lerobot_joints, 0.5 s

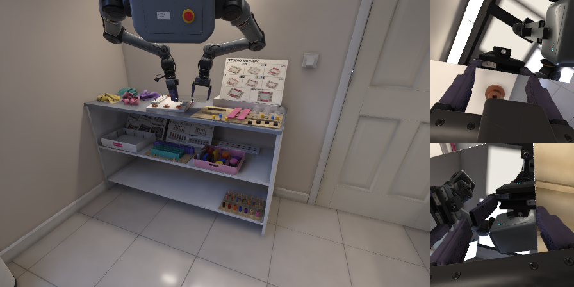R joints 59 43 -93 119 -66 -30 -13, 317 -119 922, 3 19 -98, -17 -97 -19, 94. L joints 72 25 -107 106 -63 -19 67, 347 48 911, -3 -15 -99, -98 17 0, 76. Torso joints 712. Base. Camera -1044 -43 1239, 89 -12 -44, -13 -99 1
{"right_j1.pos": 59.0, "right_j2.pos": 42.8, "right_j3.pos": -93.4, "right_j4.pos": 119.3, "right_j5.pos": -66.2, "right_j6.pos": -29.7, "right_j7.pos": -12.6, "right_grip.pos": 100, "left_j1.pos": 71.7, "left_j2.pos": 24.7, "left_j3.pos": -106.5, "left_j4.pos": 106.2, "left_j5.pos": -62.6, "left_j6.pos": -19.3, "left_j7.pos": 67.1, "left_grip.pos": 81, "t1.pos": 712.0, "forward.pos": 0.0, "left.pos": 0.0, "turn_left.pos": 0.0}

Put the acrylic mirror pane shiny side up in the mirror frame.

{"right_j1.pos": 58.9, "right_j2.pos": 42.8, "right_j3.pos": -93.2, "right_j4.pos": 119.5, "right_j5.pos": -65.7, "right_j6.pos": -29.6, "right_j7.pos": -12.9, "right_grip.pos": 100, "left_j1.pos": 71.6, "left_j2.pos": 24.7, "left_j3.pos": -106.4, "left_j4.pos": 106.3, "left_j5.pos": -62.2, "left_j6.pos": -19.1, "left_j7.pos": 67.0, "left_grip.pos": 81, "t1.pos": 712.1, "forward.pos": 2.2, "left.pos": 7.4, "turn_left.pos": 2.7}
